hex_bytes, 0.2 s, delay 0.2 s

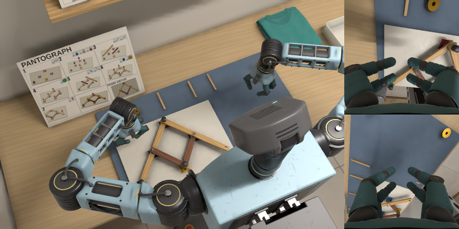R 306 1243 718, 0 100 0, 74 0 -67, 24, tips 19 -20 131, 19 20 131, -19 20 131, -19 -20 131. L -165 1302 544, 0 100 0, 86 0 51, 19, tips 19 17 109, 19 -17 109, -19 -18 109, -19 17 109. Base. Camera 2242, -1 90 44, 100 1 0

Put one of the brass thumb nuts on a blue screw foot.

85D91087380881F626C8880080080080080080080080080080080080084884D7DC7FE814616D51800800800800800800800800800800800800800800800
